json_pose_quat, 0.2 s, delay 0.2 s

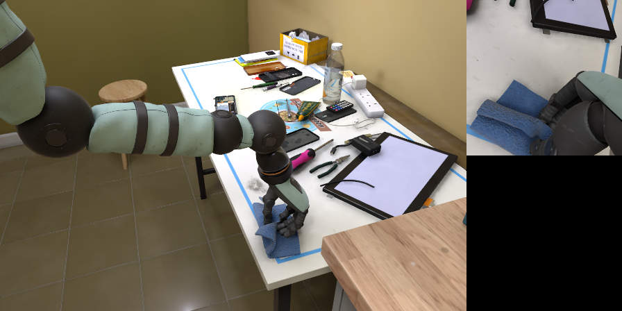R 443 38 23, -39 7 -92, 91 -15 -40, 12, tips 15 33 125, 22 60 127, 5 60 127, -12 62 124, -31 62 111. Camera 229 -483 586, 20 80 -57, 96 -29 -6
{"arm": {"position": [0.443, 0.038, 0.023], "rotation": [0.156, -0.747, -0.633, 0.129], "gripper": 0.012, "thumb": [0.015, 0.033, 0.125], "index": [0.022, 0.060, 0.127], "middle": [0.005, 0.060, 0.127], "ring": [-0.012, 0.062, 0.124], "little": [-0.031, 0.062, 0.111]}}

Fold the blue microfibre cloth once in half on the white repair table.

{"arm": {"position": [0.461, 0.035, 0.026], "rotation": [0.044, -0.762, -0.645, 0.038], "gripper": 0.058, "thumb": [0.015, 0.010, 0.125], "index": [0.024, 0.083, 0.125], "middle": [0.005, 0.083, 0.125], "ring": [-0.014, 0.082, 0.122], "little": [-0.036, 0.083, 0.109]}}
